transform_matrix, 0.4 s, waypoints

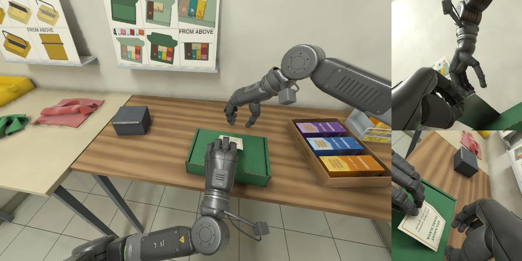R 576 -38 140, 6 -2 -100, 22 98 0, 32, tips 15 24 124, 21 70 125, 4 70 125, -12 70 121, -28 73 109. L 489 -9 112, 95 -4 -30, -30 1 -95, 0, tips 15 -44 122, 21 -55 125, 4 -56 124, -13 -54 121, -28 -55 109. Base. Head 11 34. Camera 160 16 475, 72 16 -68, 18 -98 -3
right matrix: -0.974 0.218 0.062 0.576 0.217 0.976 -0.016 -0.038 -0.064 -0.002 -0.998 0.140; gripper: 0.032; thumb: 0.015 0.024 0.124; index: 0.021 0.070 0.125; middle: 0.004 0.070 0.125; ring: -0.012 0.070 0.121; little: -0.028 0.073 0.109
left matrix: -0.046 -0.302 0.952 0.489 -0.999 0.014 -0.044 -0.009 0.000 -0.953 -0.302 0.112; gripper: 0.000; thumb: 0.015 -0.044 0.122; index: 0.021 -0.055 0.125; middle: 0.004 -0.056 0.124; ring: -0.013 -0.054 0.121; little: -0.028 -0.055 0.109
base: 0.000 0.000 0.000
head: 0.187 0.586

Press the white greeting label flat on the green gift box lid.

right matrix: -0.974 0.218 0.063 0.567 0.218 0.976 -0.016 -0.015 -0.065 -0.002 -0.998 0.109; gripper: 0.031; thumb: 0.015 0.023 0.124; index: 0.021 0.069 0.125; ring: -0.012 0.071 0.121; little: -0.028 0.072 0.109
left matrix: -0.046 -0.304 0.952 0.483 -0.999 0.014 -0.044 -0.009 0.000 -0.953 -0.304 0.090; thumb: 0.016 -0.050 0.120; index: 0.021 -0.050 0.123; middle: 0.004 -0.055 0.124
